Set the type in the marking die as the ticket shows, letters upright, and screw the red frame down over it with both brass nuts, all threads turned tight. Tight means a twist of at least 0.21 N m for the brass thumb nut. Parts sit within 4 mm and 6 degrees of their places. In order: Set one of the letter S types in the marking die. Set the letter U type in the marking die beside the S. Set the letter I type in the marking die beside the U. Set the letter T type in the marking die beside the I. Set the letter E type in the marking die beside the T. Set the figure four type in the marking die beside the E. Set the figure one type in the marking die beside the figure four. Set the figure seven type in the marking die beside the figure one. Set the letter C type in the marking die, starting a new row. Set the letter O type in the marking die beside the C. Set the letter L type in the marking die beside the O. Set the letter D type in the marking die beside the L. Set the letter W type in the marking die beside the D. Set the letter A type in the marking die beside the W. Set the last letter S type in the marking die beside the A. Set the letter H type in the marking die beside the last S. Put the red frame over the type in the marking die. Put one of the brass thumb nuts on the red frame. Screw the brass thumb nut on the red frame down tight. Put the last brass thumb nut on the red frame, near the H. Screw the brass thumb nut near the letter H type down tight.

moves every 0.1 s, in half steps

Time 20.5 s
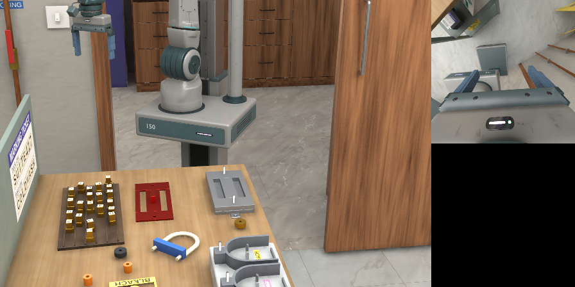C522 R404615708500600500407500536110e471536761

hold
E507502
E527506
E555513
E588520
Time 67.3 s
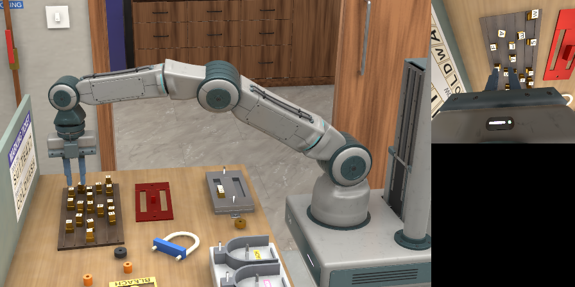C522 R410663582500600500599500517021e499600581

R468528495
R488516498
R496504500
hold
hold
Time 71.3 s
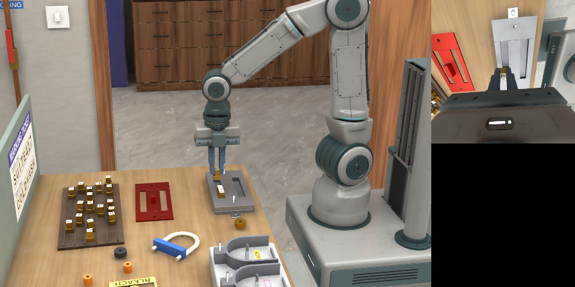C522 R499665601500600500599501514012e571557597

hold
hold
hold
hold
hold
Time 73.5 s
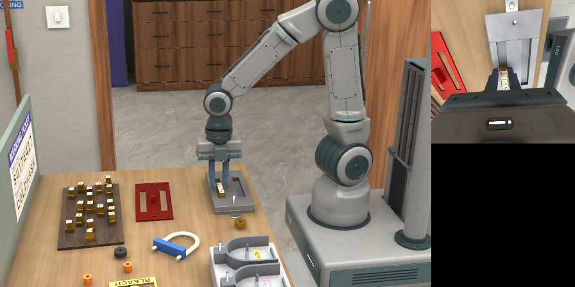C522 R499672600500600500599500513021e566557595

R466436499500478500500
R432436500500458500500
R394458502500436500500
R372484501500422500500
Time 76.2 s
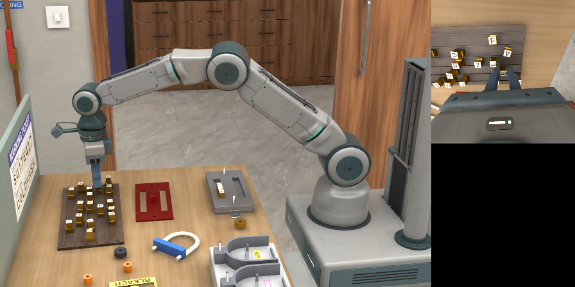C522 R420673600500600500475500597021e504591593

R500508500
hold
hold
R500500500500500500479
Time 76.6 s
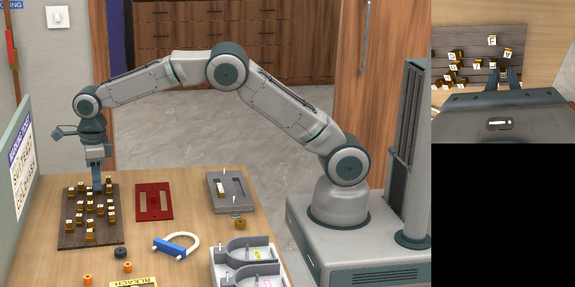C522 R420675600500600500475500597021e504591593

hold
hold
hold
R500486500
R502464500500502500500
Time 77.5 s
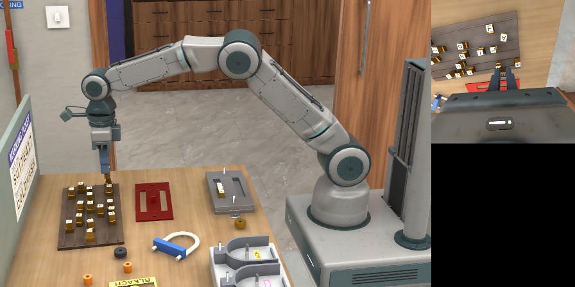C522 R429662601499600500495500600012e514581591

R632490507500582500500
R638498507500586500500
R638500507500588498500
R638500507500588498500
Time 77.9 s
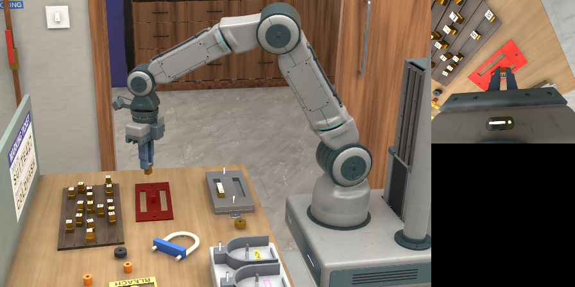C522 R456661602499600500552500585012e536567588

R636500505500586498500
R638498505500586500500
R632502507500584500500
R622506507500576498500
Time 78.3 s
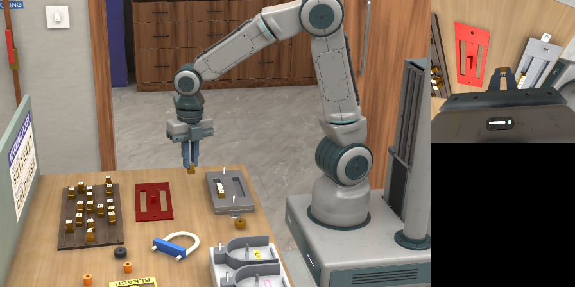C522 R484661604499600500592501540012e560558593

R596516504500558498500
R562526501500532498500
R532526501500512500500
hold
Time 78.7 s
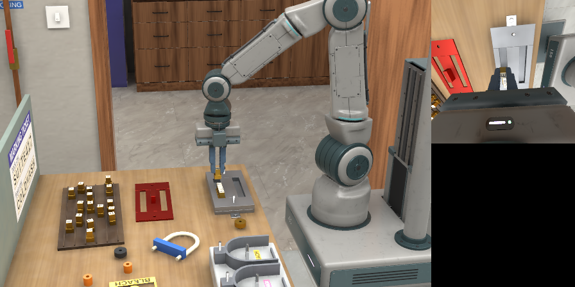C522 R499666604500600500599500513012e571557597

hold
hold
hold
R500500500
hold
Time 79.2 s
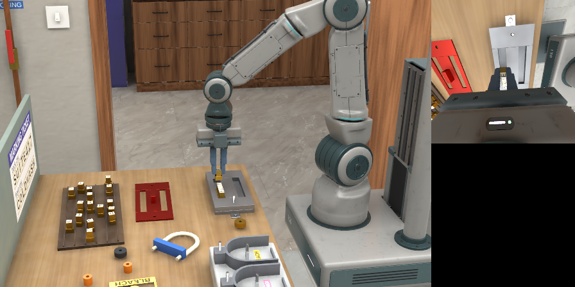C522 R499666604500600500599500513012e571557597

hold
R500516500
R500532500
R500534500
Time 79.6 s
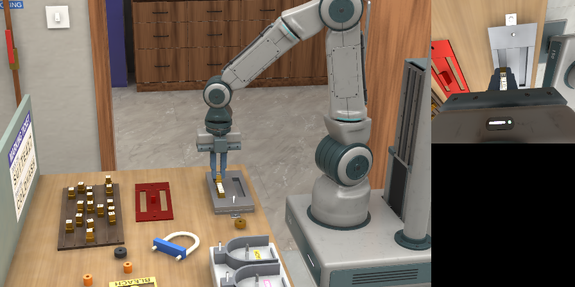C522 R499670604500600500599500513012e568557596

R500526498
R502520496
R500518494
R500512496
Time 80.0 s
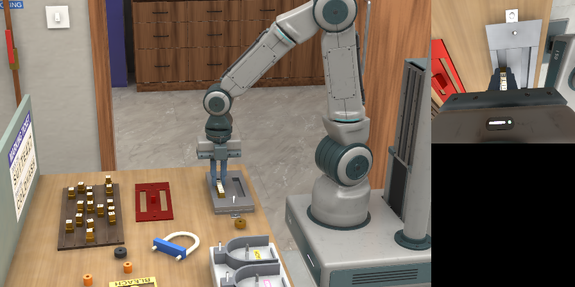C522 R499674604500600500599500513012e565557595

hold
R500502498
hold
R500502498500500500510
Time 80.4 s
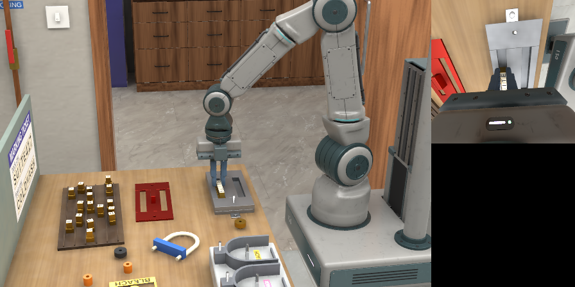C522 R499674604500600500599500513012e564557595

R500502498500500500509
hold
hold
R500496502
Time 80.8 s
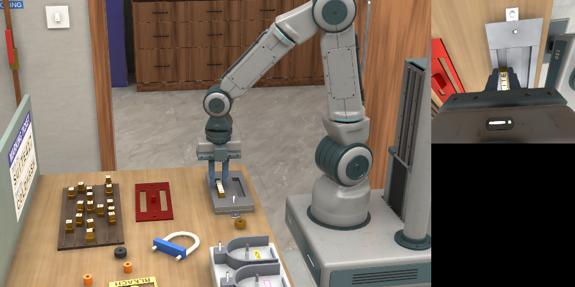C522 R499675603500600500599500513021e564557594

R500476500
R494452498500496500500
R470436485500480500500
R437436473500462498500
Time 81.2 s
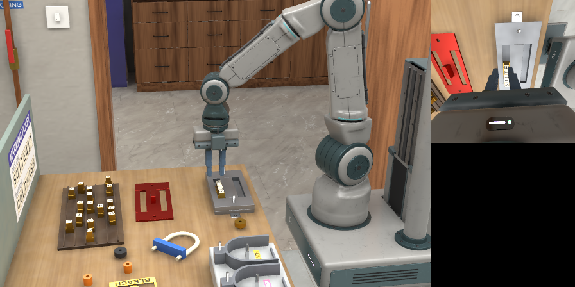C522 R495665602499600500598501522021e568557596

R403458458500442498500
R383484449500430500500
R373500445500422500500
R371502443500422500500
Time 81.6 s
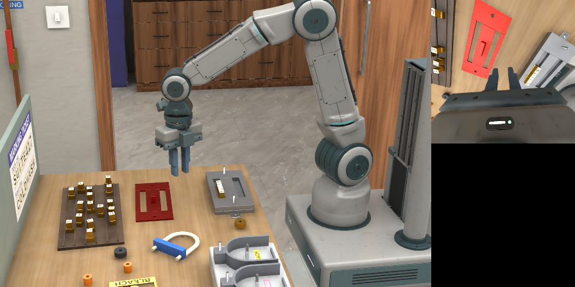C522 R472661591500600500575499566021e552560588

R371502443500422500500
R371502445498422500500
R371502445498420500500
R373502445500422502500
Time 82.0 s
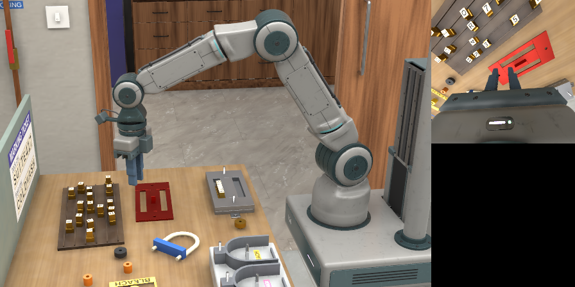C522 R445661579501600500528500596021e530571582

R381506447500428502500
R393512454500438502500
R423524468500460502500
R454530483500482502500
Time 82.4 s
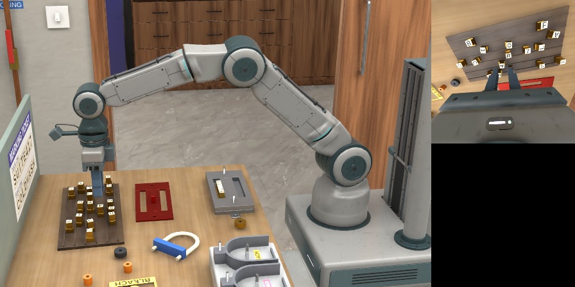C522 R426664571500600500492500600021e512585579

R482522494
hold
R500500500500500500500
hold
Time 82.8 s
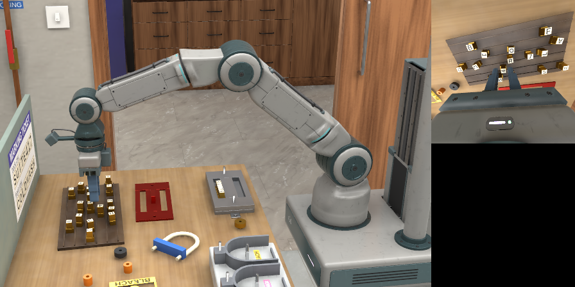C522 R425666570500600500490500600021e510587579

hold
hold
hold
R506518500
R510536502500502500500
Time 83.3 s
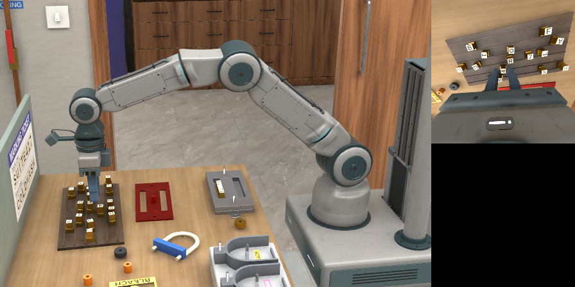C522 R425667570500600500491500600021e510587579

R510542500
R504534500
R502520500
R500508500
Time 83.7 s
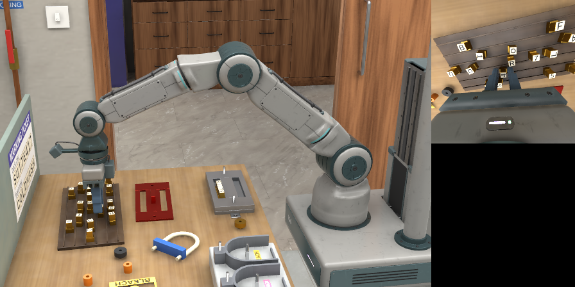C522 R427675570500600500491500600021e509588579

hold
hold
R500500500500500500479
hold
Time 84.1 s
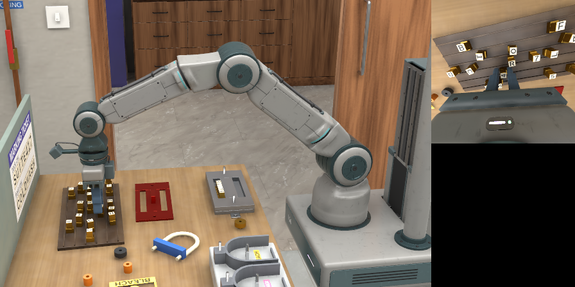C522 R427675570500600500491500600012e509588579

hold
hold
R500496500
R500476502
R506452504500504500500
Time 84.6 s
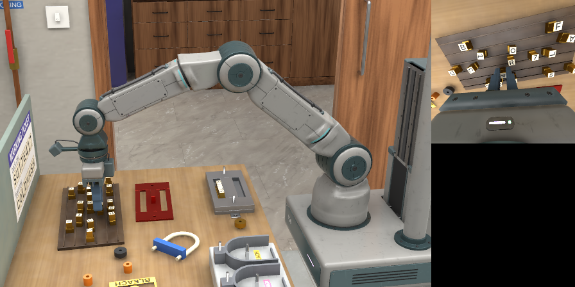C522 R426672570500600500491500600012e510588579

R532434517500520500500
R561434531500538500500
R593454548500556500500
R615480559500570500500
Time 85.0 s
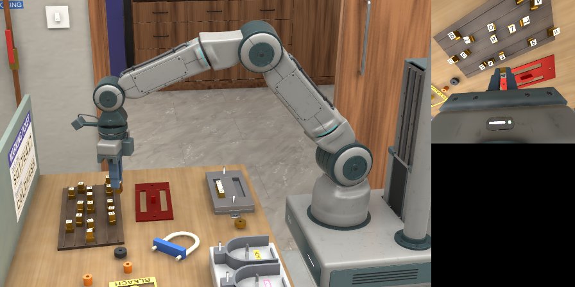C522 R441661578500600500522500598012e521576581

R625496563500578500500
R625498563500578500500
R625500565500578500500
R625500565500578498500
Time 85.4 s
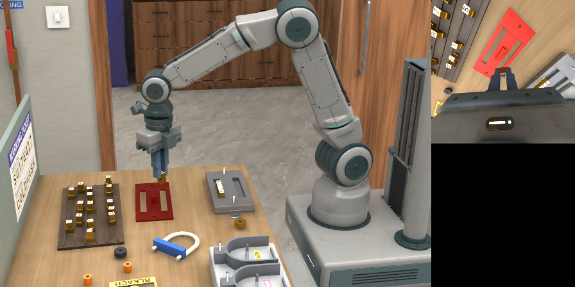C522 R466661591499600500570501571012e542564585

R625500565500578498500
R623500563500576498500
R615502559500570500500
R603508552500562500500
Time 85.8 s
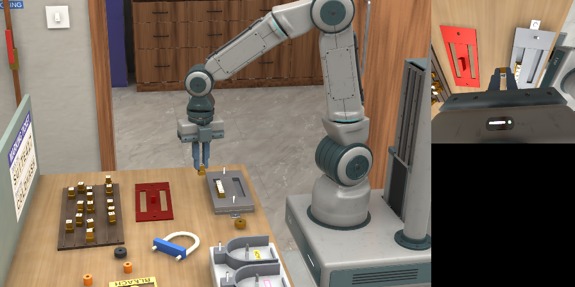C522 R490662604499600500596501527012e563558594

R573520540500540498500
R543528523500520498500
R518522508
hold
